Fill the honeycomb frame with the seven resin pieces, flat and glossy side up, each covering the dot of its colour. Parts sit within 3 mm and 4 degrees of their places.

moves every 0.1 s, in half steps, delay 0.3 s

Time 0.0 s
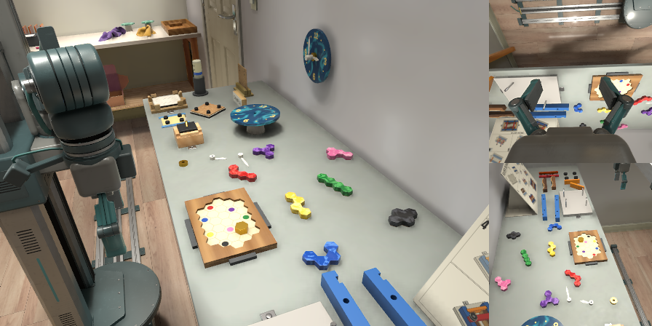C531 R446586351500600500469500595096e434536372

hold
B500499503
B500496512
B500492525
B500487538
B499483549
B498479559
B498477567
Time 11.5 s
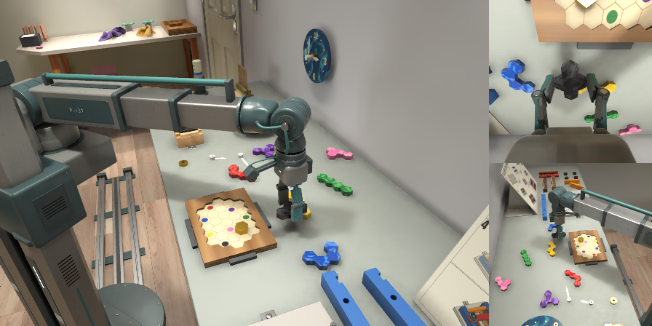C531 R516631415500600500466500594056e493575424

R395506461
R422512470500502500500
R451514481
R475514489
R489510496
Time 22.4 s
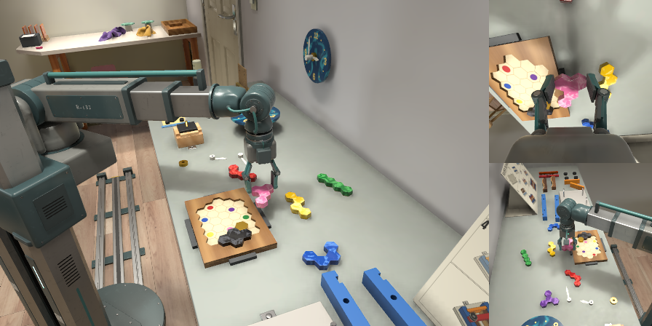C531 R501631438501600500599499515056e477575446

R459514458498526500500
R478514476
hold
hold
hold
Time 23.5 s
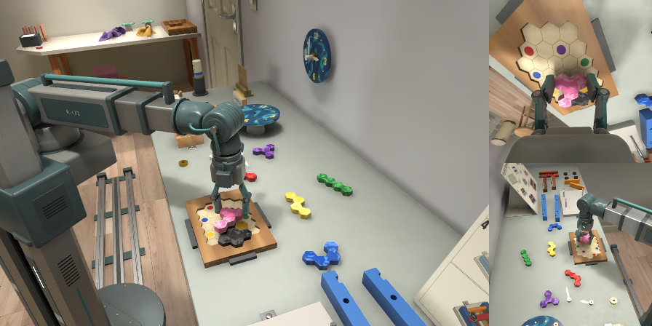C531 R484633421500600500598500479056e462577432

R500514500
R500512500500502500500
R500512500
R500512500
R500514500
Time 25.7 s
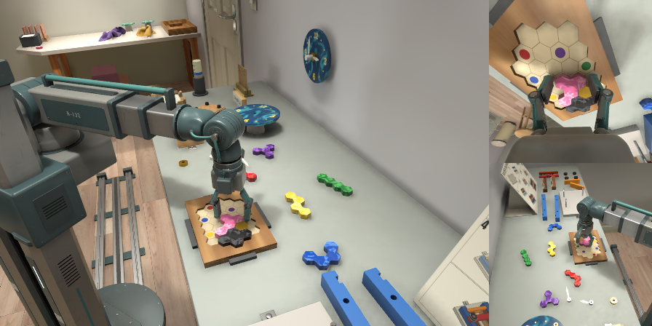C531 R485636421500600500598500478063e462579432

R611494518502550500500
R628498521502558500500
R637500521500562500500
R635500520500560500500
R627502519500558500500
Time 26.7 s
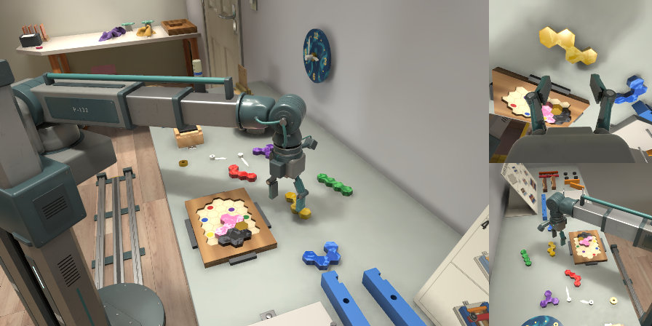C531 R522633427499600500569500428069e500577435

hold
hold
hold
R500512500
R500524500
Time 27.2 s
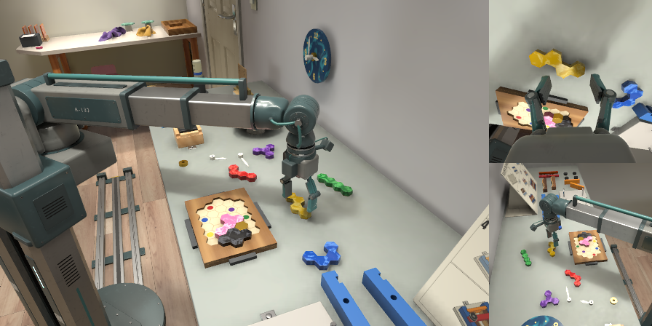C531 R526634427500600500564500423069e502578435

R500534500
R500534500
R500528500
R500518500
R500510500
hold
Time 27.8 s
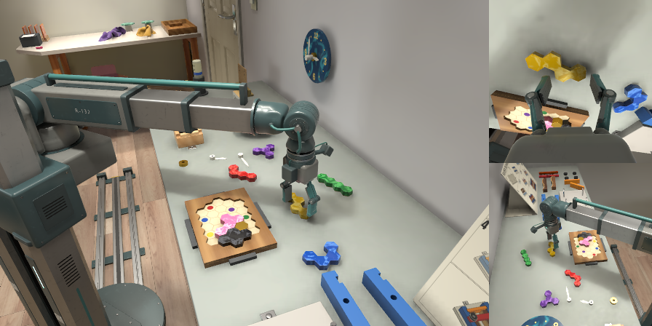C531 R526638427500600500564500423069e502581435

hold
R500500500500500500460
R500500500500500500460
R500500500500500500460
R500500500500500500460
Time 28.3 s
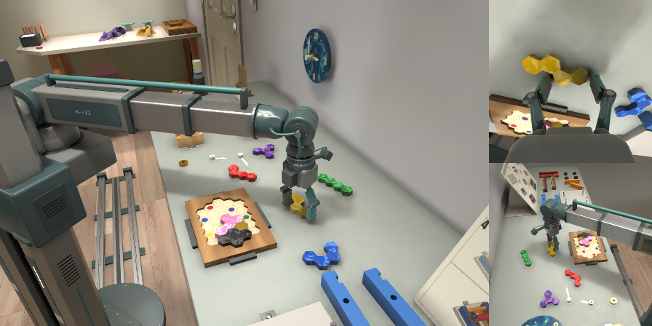C531 R526641427500600500564500423069e502583435

R500500500500500500490
R500500500500500500490
R500500500500500500490
hold
hold
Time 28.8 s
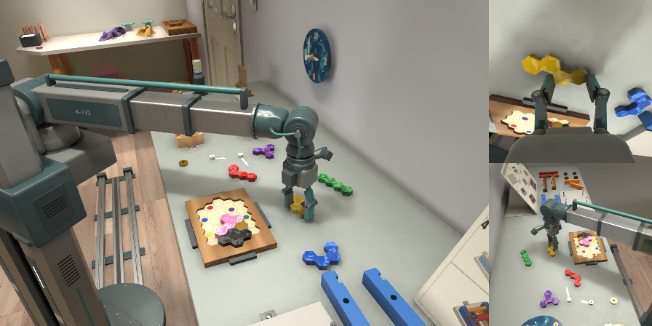C531 R526641427500600500564500423056e502583435

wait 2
R500494500
R500484500
R496464497
R489448496500502500500
R466446486500506500500
R439456477500512500500
R407470463500518500500
R384486455500524500500
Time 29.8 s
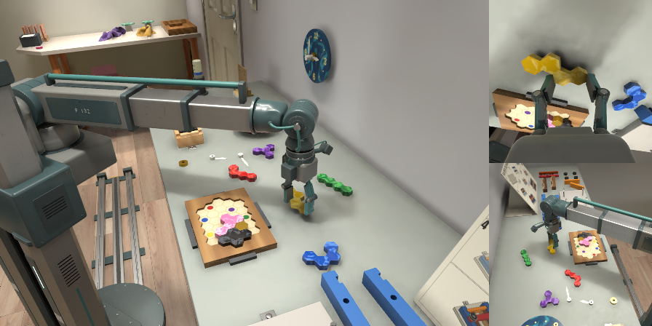C531 R525634427500600500563500423056e501578435

R369494450500526502500
R361498446500528502500
R358500444500528502500
R358500444500528500500
R361500446500528500500
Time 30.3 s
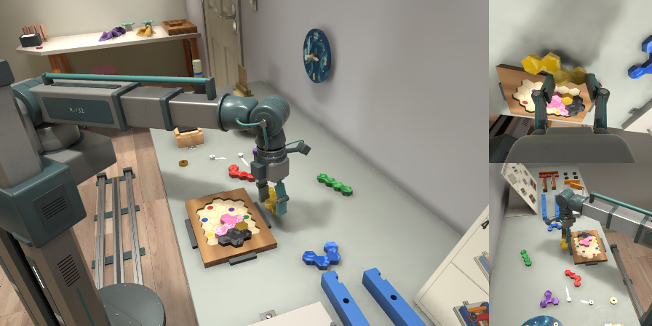C531 R503630418500600500551500414056e480575428

R369500450500526500500
R390506458500522502500
R414512468498516502500
R447516480498510502500
R472514489
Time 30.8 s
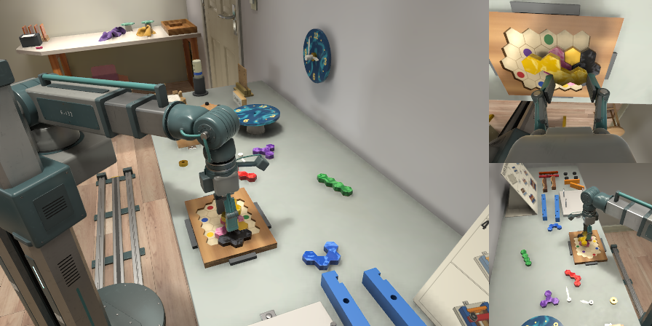C531 R477631408501600501535500406056e456575421

hold
hold
R500502500
hold
hold
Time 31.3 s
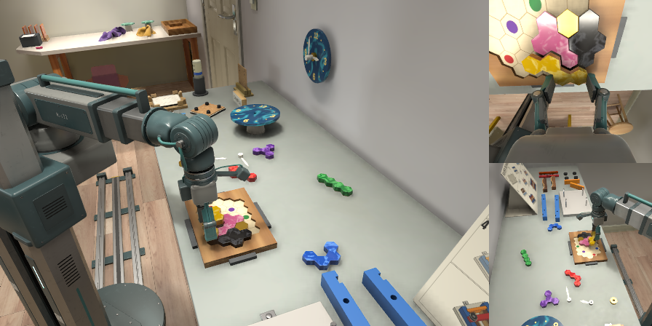C531 R470633406500600500531500405056e450577420

R500502500
R500506500
R500510500
R500512500
R500512500
R500512500
R500512500
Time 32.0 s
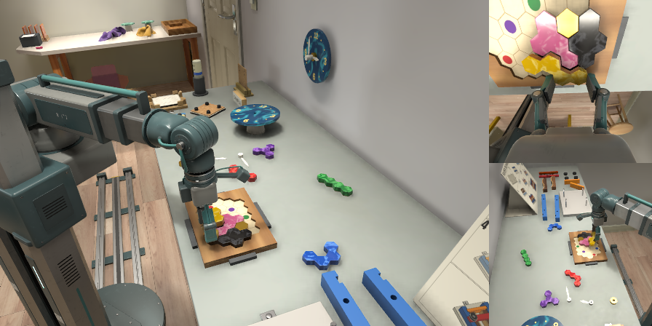C531 R471634406500600500531500405056e450578420

R500514500
R500514500
R500514500
R500510500
hold
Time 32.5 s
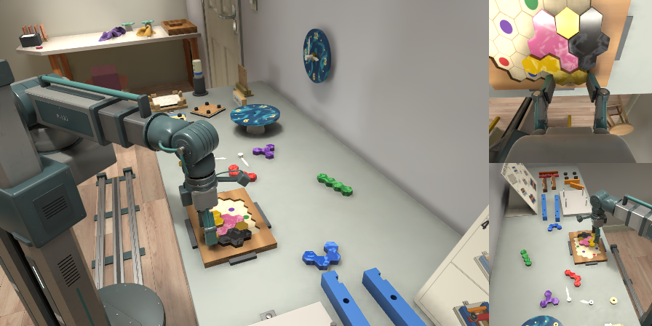C531 R470637406500600500531500405056e450580420

hold
R500502500
hold
R500502500500502500500
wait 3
R500500500500500500510
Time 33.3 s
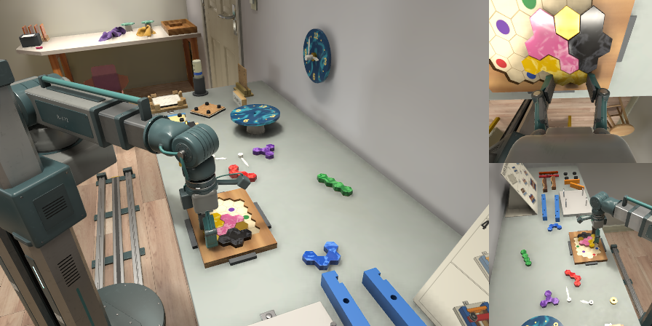C531 R470638406500600500530500405056e450581420

R500500500500500500507
hold
hold
hold
hold
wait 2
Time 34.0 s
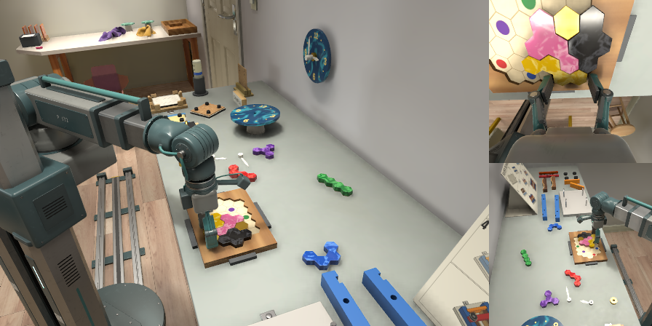C531 R470638406500600500530500405063e450581420

R500494500
R502486500
R504474499500498500500
R513468496500496500506
R537472486500488500500
R565480477500478500500
R598490465500468500500
R622496457500458500500
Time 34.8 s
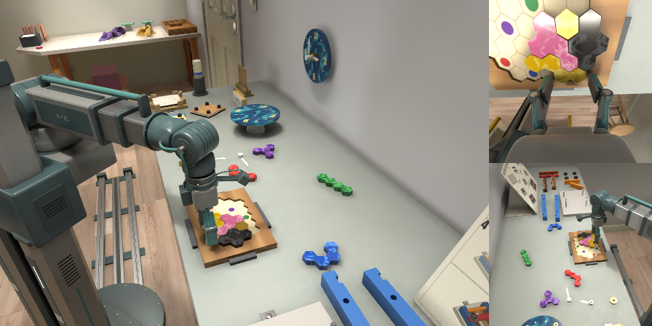C531 R471634405500600500531500405064e451577419

R637500450500454500500
R643500449500452500500
R648502447500452500500
R647500449500450500500
R643500449500452500500
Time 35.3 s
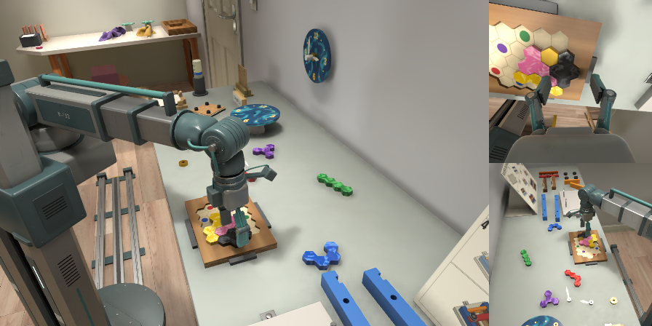C531 R491632398500600500553500415069e473576410

R637500452500454500500
R615504458500462498500
R589508469500470498500
R557510480
R530508489500490500500
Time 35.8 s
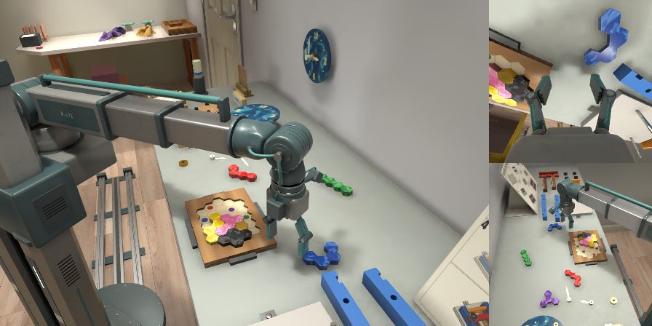C531 R519633388499600500577501436069e500576400

R513506496
hold
hold
hold
R498512500
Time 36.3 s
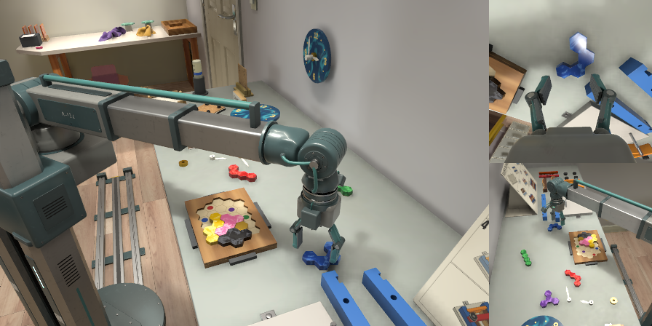C531 R529634385500600500583501445069e507578397

R498524500
R500532498
R500534498
R500528500
R500518500
